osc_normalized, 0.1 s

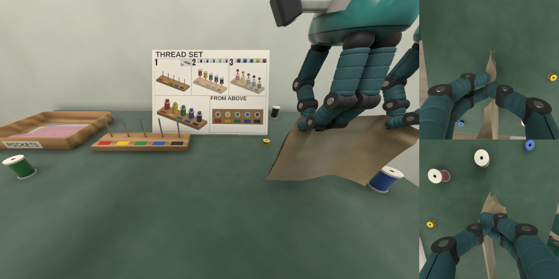R 402 -265 179, 3 1 -100, -99 -11 -3, 0, tips 0 -5 145, 12 -4 145, -12 4 148. L 384 -126 179, 1 -1 -100, 100 9 1, 0, tips 0 4 142, 12 -6 145, -12 -7 145. Base. Head 3 32. Camera 197 5 259, 85 5 -53, 5 -100 0

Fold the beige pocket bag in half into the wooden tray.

[0.009, 0.031, 0.032, 0.001, -0.010, -0.012, 1.00, 0.000, 0.000, 0.000, 0.000, 0.000, 0.000, 0.000, 0.000, 0.000, 0.016, 0.034, 0.032, 0.000, -0.005, -0.005, 1.00, 0.000, 0.000, 0.000, 0.000, 0.000, 0.000, 0.000, 0.000, 0.000, 0.000, 0.000, 0.000, 0.000, 0.000]
